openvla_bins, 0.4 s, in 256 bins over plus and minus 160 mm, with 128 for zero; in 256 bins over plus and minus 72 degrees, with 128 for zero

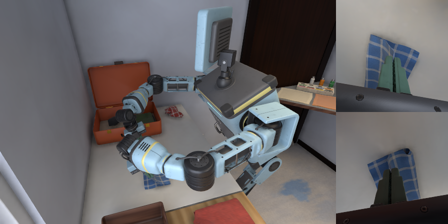R -142 175 1081, 38 75 54, 89 -45 0, 2. L -82 291 878, 38 75 55, -89 46 0, 2. Base. Camera 773, -3 -86 -50

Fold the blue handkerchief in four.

127 129 130 131 135 116 0 126 131 128 132 135 116 1 128 128 128
